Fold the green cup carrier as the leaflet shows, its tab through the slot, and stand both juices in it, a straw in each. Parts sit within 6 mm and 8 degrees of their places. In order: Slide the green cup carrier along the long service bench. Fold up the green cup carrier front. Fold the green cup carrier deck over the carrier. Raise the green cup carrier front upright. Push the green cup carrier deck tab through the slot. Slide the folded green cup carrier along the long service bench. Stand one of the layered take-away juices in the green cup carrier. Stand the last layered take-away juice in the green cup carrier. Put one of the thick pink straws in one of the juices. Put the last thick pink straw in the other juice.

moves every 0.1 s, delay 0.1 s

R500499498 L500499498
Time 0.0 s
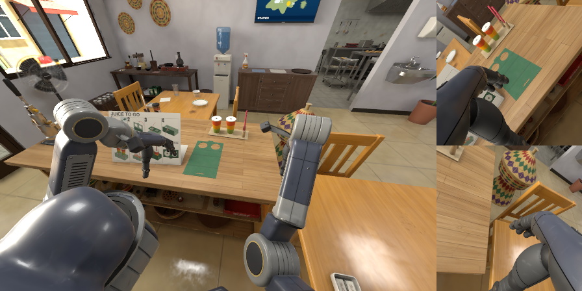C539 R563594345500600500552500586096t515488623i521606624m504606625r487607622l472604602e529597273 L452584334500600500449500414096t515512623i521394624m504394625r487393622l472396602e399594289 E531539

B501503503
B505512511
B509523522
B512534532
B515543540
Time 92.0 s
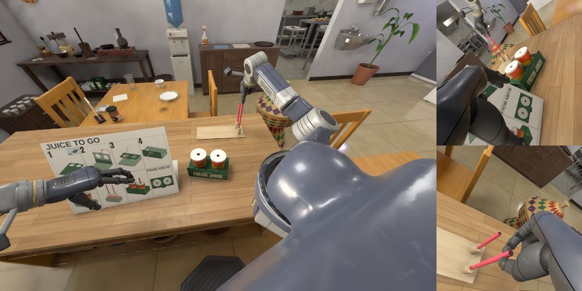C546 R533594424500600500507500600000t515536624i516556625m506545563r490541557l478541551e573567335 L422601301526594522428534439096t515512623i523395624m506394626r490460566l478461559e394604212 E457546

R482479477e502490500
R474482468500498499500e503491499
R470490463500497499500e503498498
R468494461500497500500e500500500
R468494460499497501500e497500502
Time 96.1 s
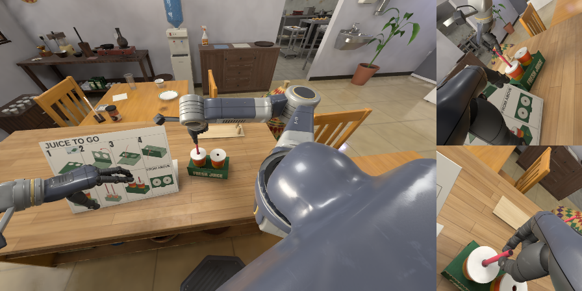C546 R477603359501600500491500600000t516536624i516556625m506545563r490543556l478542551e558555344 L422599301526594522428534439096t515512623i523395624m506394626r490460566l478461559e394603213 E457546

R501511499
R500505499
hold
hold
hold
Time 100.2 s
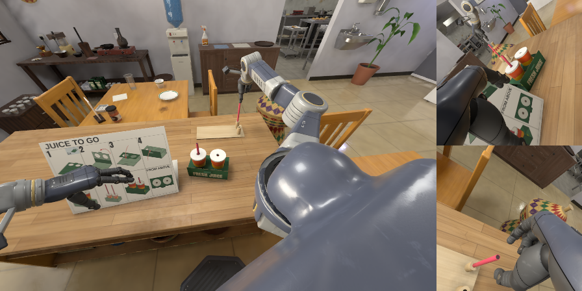C546 R531597438500600499506501600028t515517624i515576626m506544574r490540566l479539560e563557341 L422599300526594522428534439096t515512623i523395624m506394626r490460566l478461559e394603212 E457546

hold
hold
hold
R498499498
R498498498
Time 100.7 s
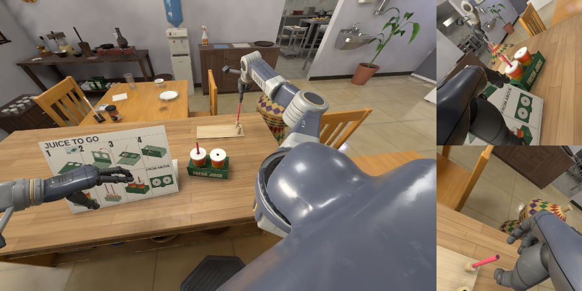C546 R531597439500600500506500600028t515517624i515576626m506544574r490540566l479539560e563557341 L422599300526594522428534439096t515512623i523395624m506394626r490460566l478461559e394603212 E457546

hold
hold
hold
R502507500t500505500i500494500
R503516501
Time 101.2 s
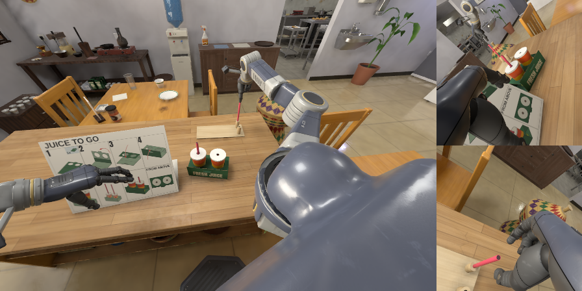C546 R531598439500600500506500600026t515518624i515575626m506544574r490540566l479539560e563557341 L422599300526594522428534439096t515512623i523395624m506394626r490460566l478461559e394603213 E457546

R502518500t500505500i500494500
R501515499t500504500i500494500
R500515498t500504500i500494500
R500514498t500504500i500493500
R500508498t500504500i501493500
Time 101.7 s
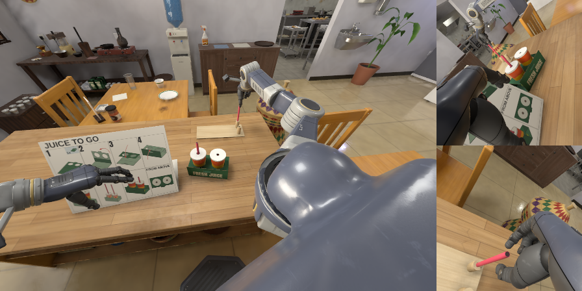C546 R532607439500600500506500600014t515525624i515565626m507544574r490540566l479539560e563563341 L422599300526594522428534439096t515512623i523395624m506394626r490460566l478461559e394603212 E457546

Rt500504500i501493500
Rt500504500i501493500
Rt500505500i501493500
Rt500505500i501493500
Rt499505500i500494499
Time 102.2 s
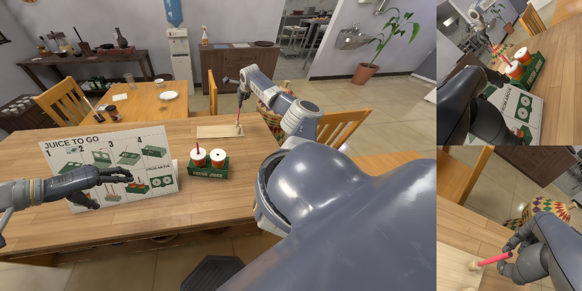C546 R532608439500600500506500600003t515532624i517555626m506544574r490540566l479539560e563563341 L422599300526594522428534439096t515512623i523395624m506394626r490460566l478461559e394603212 E457546

Rt500505500i500498499
Rt500503499i500494498r500500499
Rt501507497i502490496m500500498r500500498l500500498
Rt501511496i502485495m500500497r500500497l501500497
Ri502487495m500500497r500500497
